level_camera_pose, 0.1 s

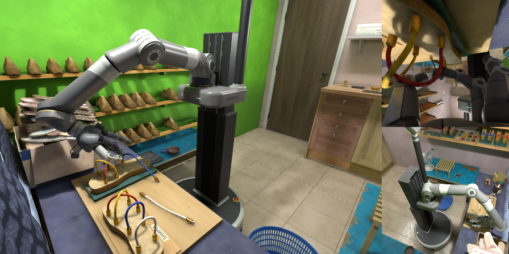R -264 396 689, 72 67 17, -23 0 97, 0, tips 0 -14 159, 30 94 176, 0 6 162, -30 95 176. Base. Camera 498, 1 36 93, 100 -3 0
R434599422572567517477500597000t500500500i500500500m500500500r500500500 B500500500

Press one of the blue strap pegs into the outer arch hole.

R433600423572567517477500597000t500515490m500477483
